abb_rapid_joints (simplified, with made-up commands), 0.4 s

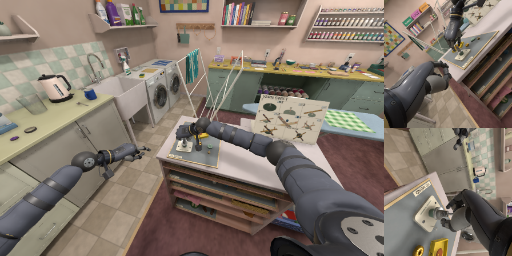R joints 59 36 -68 84 60 -44 -34, 664 -139 84, 45 -16 -88, 35 94 0, 18, tips 15 25 125, 15 70 126, 6 45 70, -10 40 63, -22 40 57. L joints 43 43 -52 95 80 -40 -25, 585 113 99, 20 -29 -94, -54 77 -35, 0, tips 33 -78 95, 29 -109 121, 6 -40 64, -9 -37 59, -22 -37 54. Torso joints 787. Base. Head -17 40. Camera 132 -25 628, 73 -23 -64, -29 -96 0
T_ROB_R: MoveAbsJ [59.4,36.4,-68.2,83.7,60.2,-44.3,-34.2], v10, fine, tool0;
T_ROB_R: g_MoveTo 17.5;
T_ROB_R: Set_thumb [14.5,24.7,124.6];
T_ROB_R: Set_index [14.7,69.7,125.9];
T_ROB_R: Set_middle [6.1,44.8,70.5];
T_ROB_R: Set_ring [-9.6,40.5,62.8];
T_ROB_R: Set_little [-21.7,39.5,56.6];
T_ROB_L: MoveAbsJ [43.5,43.5,-52.3,94.8,79.6,-39.6,-25.0], v10, fine, tool0;
T_ROB_L: g_MoveTo 0.0;
T_ROB_L: Set_thumb [32.6,-77.9,94.8];
T_ROB_L: Set_index [28.6,-109.4,121.4];
T_ROB_L: Set_middle [5.6,-39.8,64.3];
T_ROB_L: Set_ring [-9.4,-37.1,58.7];
T_ROB_L: Set_little [-21.7,-37.4,54.3];
Set_torso [787.0];
Set_base [0.0,0.0,0.0];
Set_head [-17.1,40.0];

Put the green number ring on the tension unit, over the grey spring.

T_ROB_R: MoveAbsJ [61.6,37.5,-67.1,86.0,61.5,-47.4,-33.5], v80, fine, tool0;
T_ROB_R: g_MoveTo 30.4;
T_ROB_R: Set_thumb [14.5,15.7,124.6];
T_ROB_R: Set_index [14.7,77.7,125.9];
T_ROB_R: Set_middle [6.0,44.8,72.5];
T_ROB_R: Set_ring [-9.6,40.4,65.9];
T_ROB_R: Set_little [-21.3,39.5,58.8];
T_ROB_L: MoveAbsJ [43.5,43.5,-52.3,94.9,79.6,-39.5,-25.0], v10, fine, tool0;
T_ROB_L: Set_thumb [32.6,-78.5,94.8];
T_ROB_L: Set_index [29.0,-109.6,121.9];
T_ROB_L: Set_middle [5.6,-39.8,64.2];
T_ROB_L: Set_ring [-9.4,-37.2,58.6];
T_ROB_L: Set_little [-21.6,-38.0,54.0];
Set_head [-17.0,40.0];
